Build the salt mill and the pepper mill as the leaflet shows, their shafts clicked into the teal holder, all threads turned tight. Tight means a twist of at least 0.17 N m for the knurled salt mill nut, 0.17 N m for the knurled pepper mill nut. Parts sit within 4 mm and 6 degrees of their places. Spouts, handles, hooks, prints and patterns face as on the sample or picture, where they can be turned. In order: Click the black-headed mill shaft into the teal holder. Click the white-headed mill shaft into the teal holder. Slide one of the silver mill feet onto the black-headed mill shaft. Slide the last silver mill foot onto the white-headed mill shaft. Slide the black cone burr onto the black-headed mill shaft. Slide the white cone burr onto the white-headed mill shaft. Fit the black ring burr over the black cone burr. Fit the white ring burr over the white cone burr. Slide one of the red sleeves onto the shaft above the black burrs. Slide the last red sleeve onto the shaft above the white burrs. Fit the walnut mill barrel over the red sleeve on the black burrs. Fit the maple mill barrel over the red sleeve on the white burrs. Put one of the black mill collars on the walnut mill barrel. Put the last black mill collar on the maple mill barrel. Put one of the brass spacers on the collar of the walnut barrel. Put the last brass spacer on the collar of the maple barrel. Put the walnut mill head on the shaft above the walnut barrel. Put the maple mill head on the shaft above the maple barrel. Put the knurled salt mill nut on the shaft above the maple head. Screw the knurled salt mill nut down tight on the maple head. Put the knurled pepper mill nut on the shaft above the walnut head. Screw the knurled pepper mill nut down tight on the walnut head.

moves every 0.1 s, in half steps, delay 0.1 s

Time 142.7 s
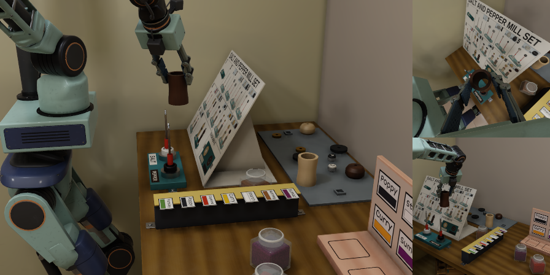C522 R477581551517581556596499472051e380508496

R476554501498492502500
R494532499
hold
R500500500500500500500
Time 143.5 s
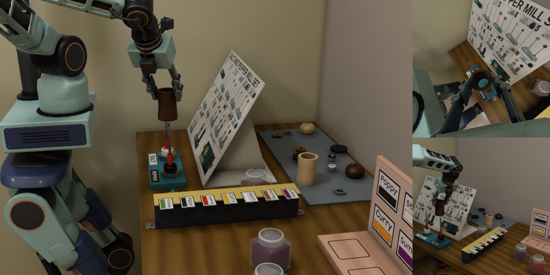C522 R474590551514581557597500476051e381510493

R503574493
R501592496
R500600500
R500594498
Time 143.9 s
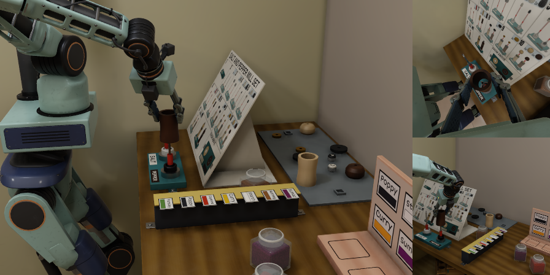C522 R474609550515580558597499476051e387516487

R500576498
R500554498
R500538498
R500528500
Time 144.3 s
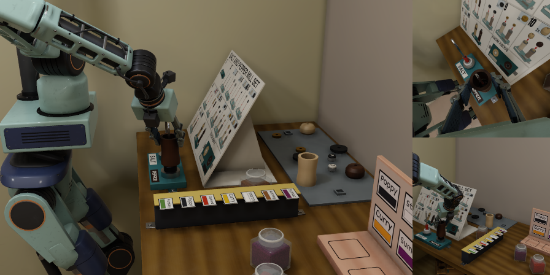C522 R474621550515580558597499476051e392520484

R500522500
R500516500
R500510498
hold
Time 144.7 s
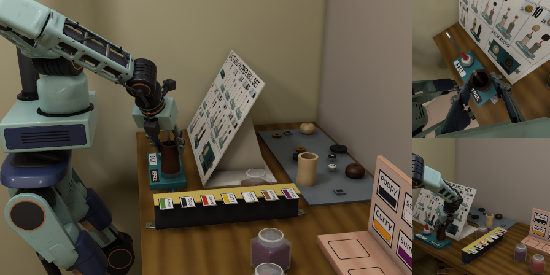C522 R474626550515580558597499476051e395522482

hold
R500500500500500500513
hold
hold
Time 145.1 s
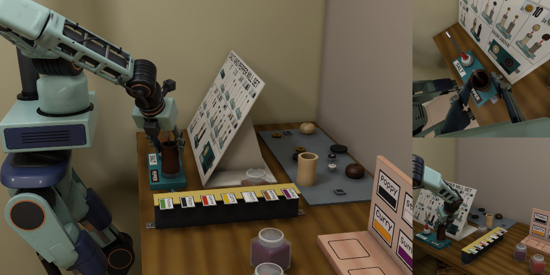C522 R474626550515580558597499476062e395522482

R500500500
R500486500
R500462500
R498436500
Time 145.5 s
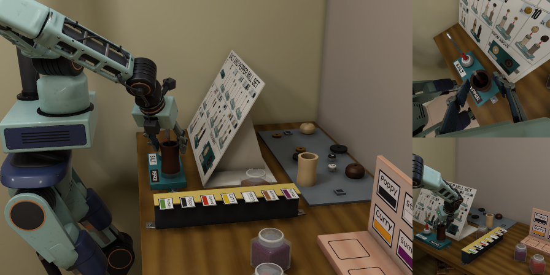C522 R474624550515580558597499476064e395522483

R498412502
R510400501500502500503
R528404500498504500500
R553414501496506503500
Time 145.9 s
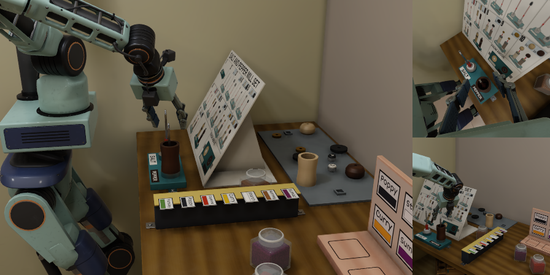C522 R477603550516581556597498474067e387512490

R575426499496506503500
R591436497496506503500
R596438496494508501500
R597442498492510501500
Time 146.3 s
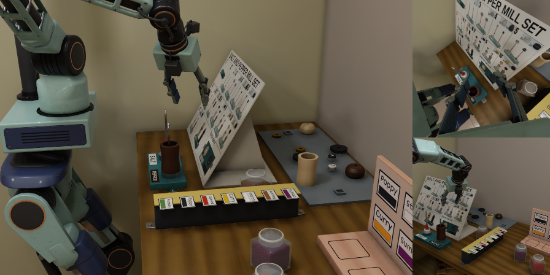C522 R492590549516584552595500470067e396506493

R595446499492510501500
R598448496494510501500
R600450496492510501500
R600454496492510501500
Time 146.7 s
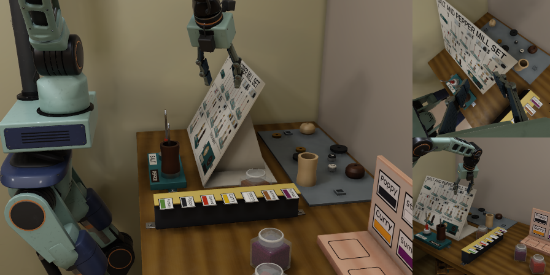C522 R513578548518587546593500464067e413501499

R603458497492510501500
R604466495492512501500
R606478495490512501500
R608496495490510501500
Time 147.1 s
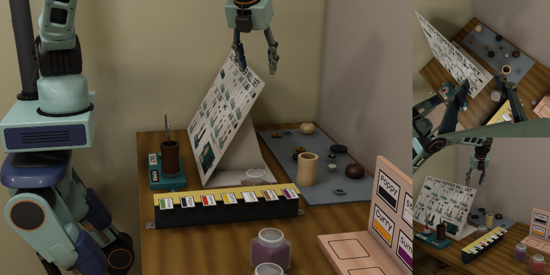C522 R535570547519590540590500457067e432500506

R606520493492510503500
R592546491492512503500
R577572491492512501500e573550514
R559590491492510501500e555550506
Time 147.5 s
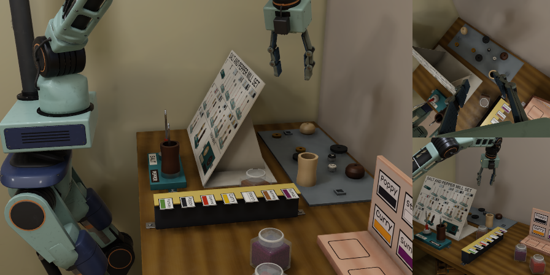C522 R558578546518593532586500450067e457511513

R543602492492510501500e545544504
R531608493492510501500
R522608497492508503500
R514610496494508503500
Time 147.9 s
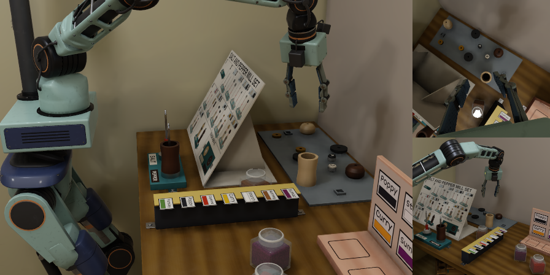C522 R565598545518595527583500445067e465518514

R510610497494508503500
R504596497494506501500
R502578500496504501500
R500550498e509524493
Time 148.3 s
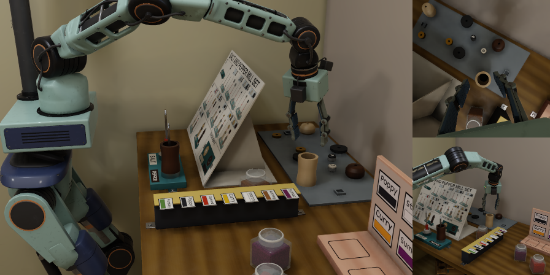C522 R566620545517596522581499441067e471526515

hold
R500504498
R500498500
hold
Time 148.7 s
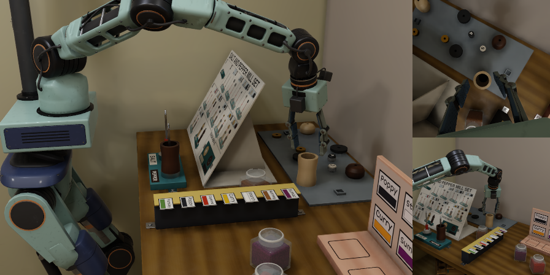C522 R566624544517596522580499441067e472529514

R500510500
R500530500
R502544500
R502542500
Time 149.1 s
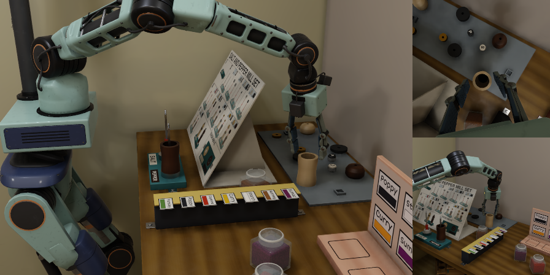C522 R566628544517596522580499440067e473531514

R500528500
R500510500
hold
R500500500500500500478
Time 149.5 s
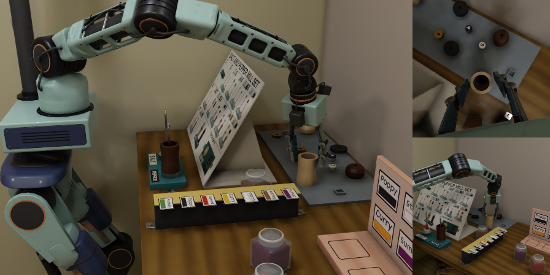C522 R566633544517596522580499441067e474534514

hold
hold
hold
hold
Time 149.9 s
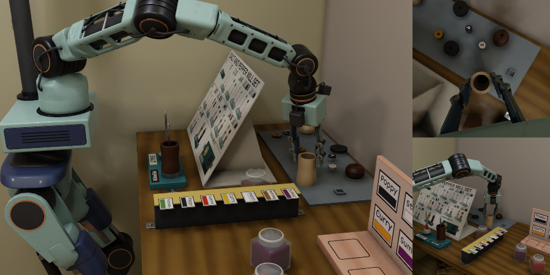C522 R566633544517596522580499441051e474534514

hold
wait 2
R500474500
R498446500
R495418505500494500500
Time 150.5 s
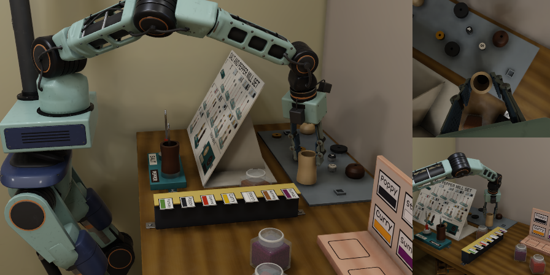C522 R567630544517596522580499440051e474533514

R490404512500488500500
R485396520500484500500e479458507
R480394527500480500500e479462507
R476396530500478502500
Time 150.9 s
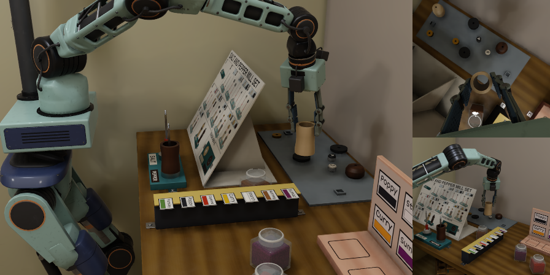C522 R564609548515596523585499448051e469523515

R474396532500478502500
R473398534500476502500
R471400535500474500500
R469402535500474502500
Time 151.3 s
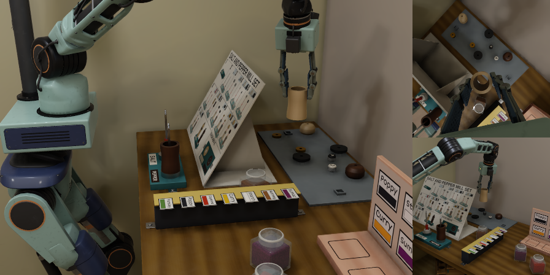C522 R558587554511596525593499464051e465515519

R465402535500474502500e488474516
R457408537500474502500
R446414534500474500500
R430430534500472500500
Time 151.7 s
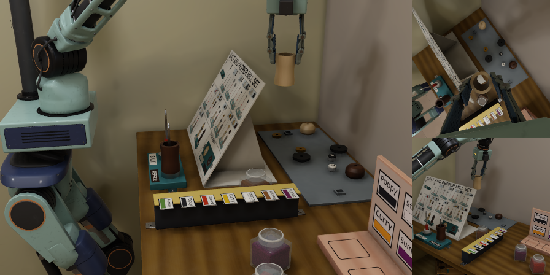C522 R550566562506596527598499482051e462508523

R414450533500472502500
R403480526500474502500
R394504523500472502500e428466476
R394520521501472504500e432476475
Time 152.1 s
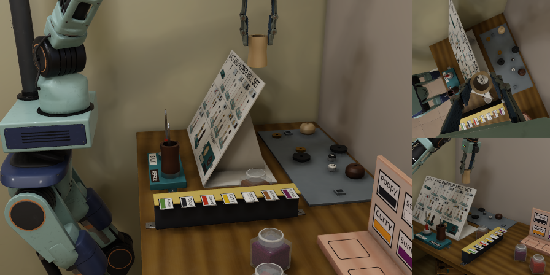C522 R528558569500596527600498506051e445496521

R394526521501474504500e434478479
R396530523500474502500
R394532521500474502500
R396534521501474504500
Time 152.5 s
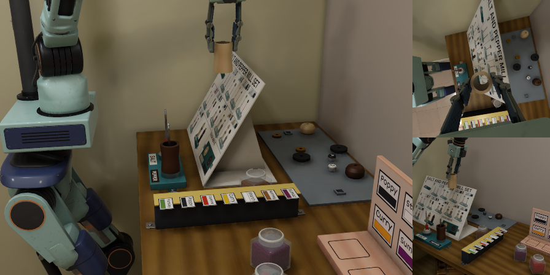C522 R508562573495596526597499523051e434492518

R396536521501476504500
R398540523500476502500
R400544520500478502500
R406550520500480502500
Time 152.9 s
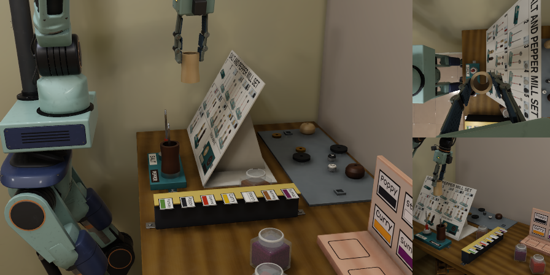C522 R486570578490597524592499540051e421490514

R419554516502482502500
R445558510502486502500
R474554504500492502500
R494532503500496502500
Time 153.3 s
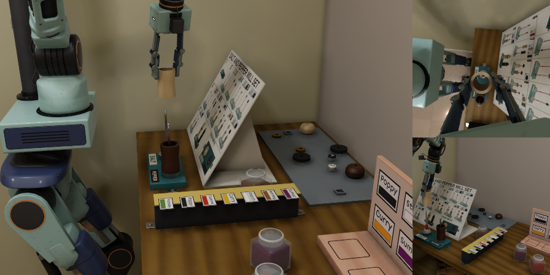C522 R471582581487596523586500550051e416493509

R500512502500498500500
hold
hold
R497524496502500498500
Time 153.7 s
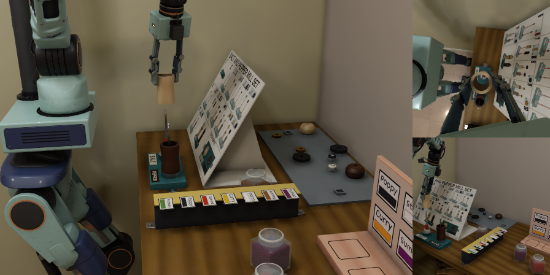C522 R471585582486596523586500552051e418493509

R495552495
R497578494
R502596498
R502606500
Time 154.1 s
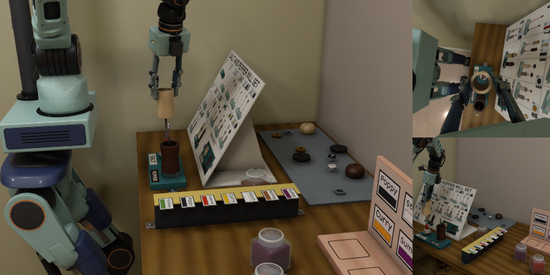C522 R470598581486596524586499552051e421494508

R500604500
R500584498
R502560498499502496500
R502542498
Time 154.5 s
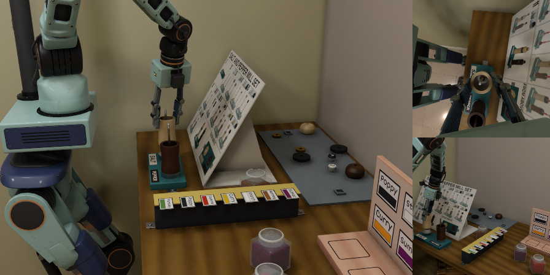C522 R470618581486596524586499552051e434497510

R502530500500500498500
R500524500
R500518500
R500510500
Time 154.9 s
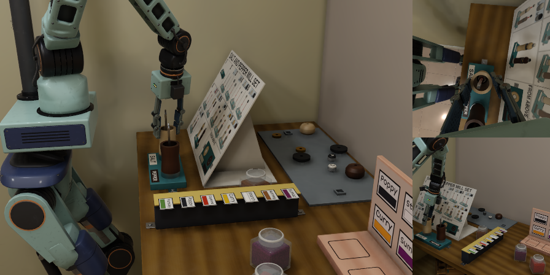C522 R470625581488596524586498551051e439499511

hold
hold
R500502498500500500514
hold
R500502500
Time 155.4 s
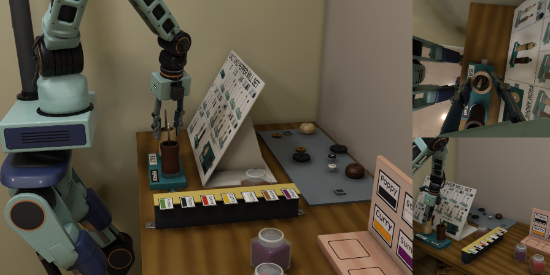C522 R470626581488596524586498551053e440499512

hold
R500486500
R500462500
R500436500
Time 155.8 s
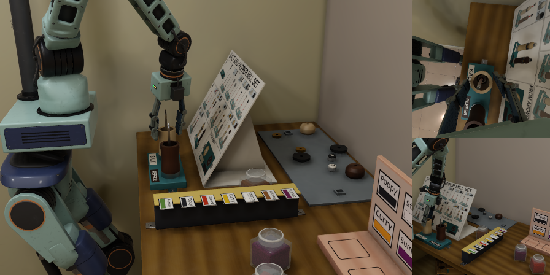C522 R470625581488596524586498551065e439499512

R498416500
R502402502500504502500
R508396503502512502500
R525402506505518503500
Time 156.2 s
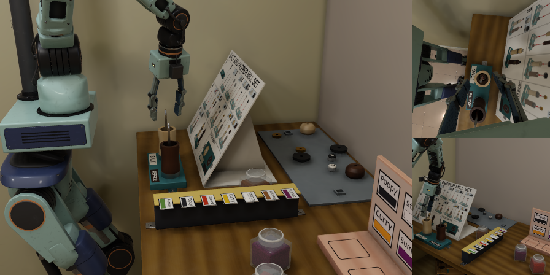C522 R471608581489596524586498550065e426494511

R550408509505522503500
R572420512505526503500
R585432514505528503500
R591444513505528503500
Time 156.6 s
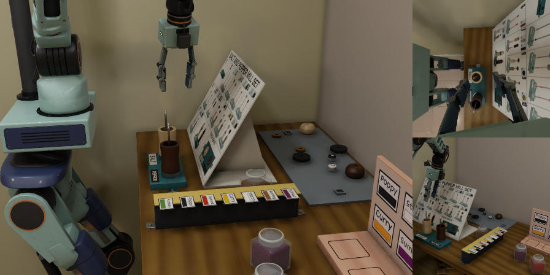C522 R480588582491596528593498536065e421492512

R597450514506530501500
R601456516506532499500
R601460516506532499500
R603466515506532499500
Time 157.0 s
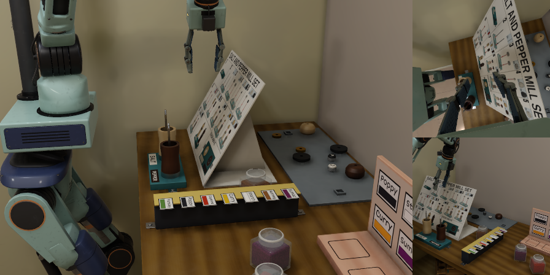C522 R500577585496594533599499515065e430491518

R607472515506534497500
R605480513506534497500
R607486515506534497500
R607500513506534497500
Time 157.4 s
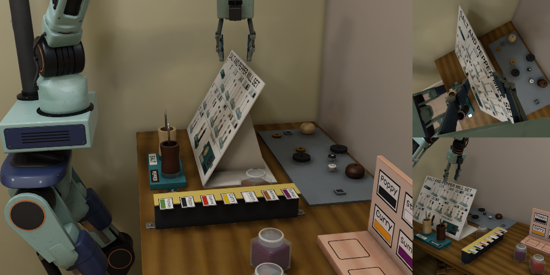C522 R523571588504593537599500490065e442493523

R609512513505536495500
R605524513505536495500
R601534514505534495500
R597548512505534495500
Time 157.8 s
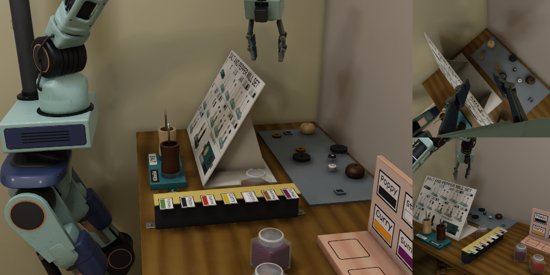C522 R546573591514591538594500465065e456499529

R592558511505536495500
R584566508505536493500e545538518
R578574509505534493500
R574580508505532493500
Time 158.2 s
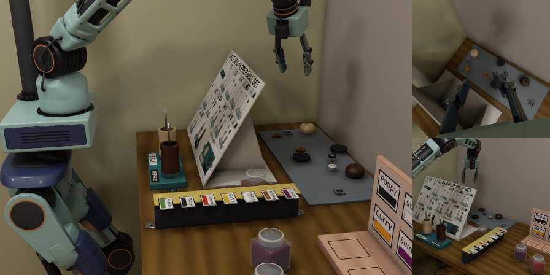C522 R566585593526590536582500443065e468508534

R572582508505532493500
R570586506503532493500
R568586506503532495500
R566586509503530495500
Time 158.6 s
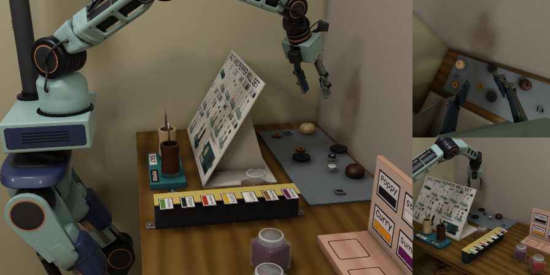C522 R581603595536588532566499425065e477517541

R566588507503528493500
R561590505503526493500
R553594504503526493500
R539586504501520496500
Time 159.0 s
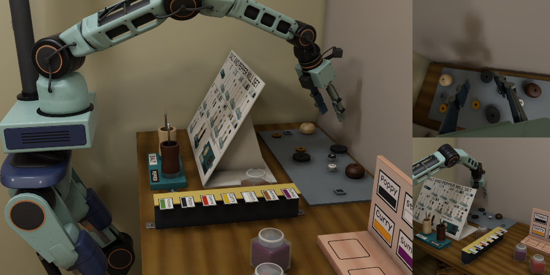C522 R595621597544586525550500413065e486530550

R520574501499514496500
R506550497
R500524498
hold
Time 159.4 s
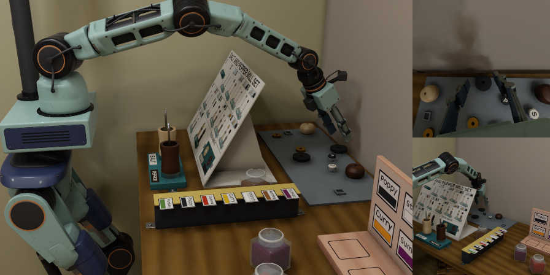C522 R600637597549585521540499408065e490540557

hold
hold
hold
R498518500
R496534501
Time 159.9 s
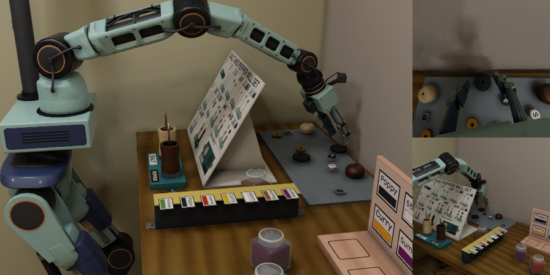C522 R600637597549585521540499408065e490540557

R498538500
R500530498
R500518498
hold
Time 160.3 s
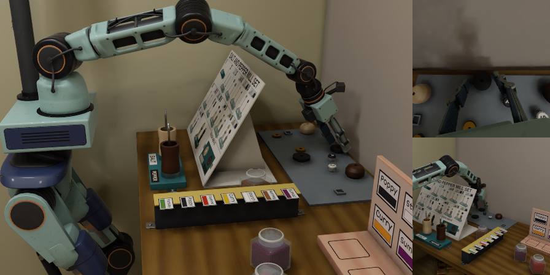C522 R600645597549585521540499408065e491544557

hold
R500500500500502500481
hold
hold
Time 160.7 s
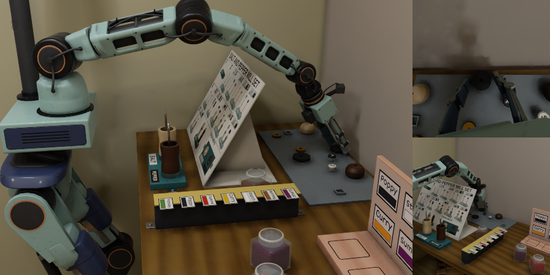C522 R600645597549585520539499408060e491544557

hold
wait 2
R500500500500498500494
hold
hold
